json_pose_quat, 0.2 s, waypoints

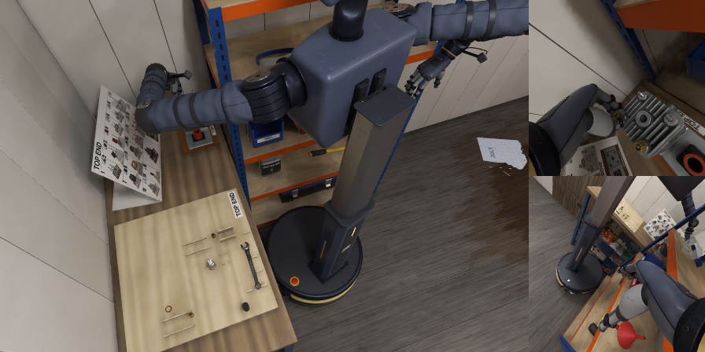R 16 -467 242, 0 0 -100, 13 99 0, 96, tips 15 -12 123, 21 106 124, 4 106 125, -13 107 122, -28 104 102. L 641 271 186, 0 1 -100, -84 54 0, 2, tips 17 -38 124, 24 -55 125, 5 -55 124, -10 -41 59, -21 -40 53. Base. Camera -429 560 1135, 47 -30 -83, -59 -81 -4
{"right": {"position": [0.016, -0.467, 0.242], "rotation": [0.000, -0.066, -0.998, -0.002], "gripper": 0.096, "thumb": [0.015, -0.012, 0.123], "index": [0.021, 0.106, 0.124], "middle": [0.004, 0.106, 0.125], "ring": [-0.013, 0.107, 0.122], "little": [-0.028, 0.104, 0.102]}, "left": {"position": [0.641, 0.271, 0.186], "rotation": [0.005, -0.482, 0.876, 0.004], "gripper": 0.002, "thumb": [0.017, -0.038, 0.124], "index": [0.024, -0.055, 0.125], "middle": [0.005, -0.055, 0.124], "ring": [-0.010, -0.041, 0.059], "little": [-0.021, -0.040, 0.053]}, "base": [0.000, 0.000, 0.000]}

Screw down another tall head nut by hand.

{"right": {"position": [0.017, -0.466, 0.242], "rotation": [0.001, -0.066, -0.998, -0.002]}, "left": {"position": [0.645, 0.270, 0.187], "rotation": [0.004, -0.355, 0.935, 0.001], "gripper": 0.000, "thumb": [0.017, -0.058, 0.116], "index": [0.022, -0.045, 0.122], "middle": [0.006, -0.049, 0.121], "ring": [-0.010, -0.041, 0.057], "little": [-0.021, -0.041, 0.052]}}
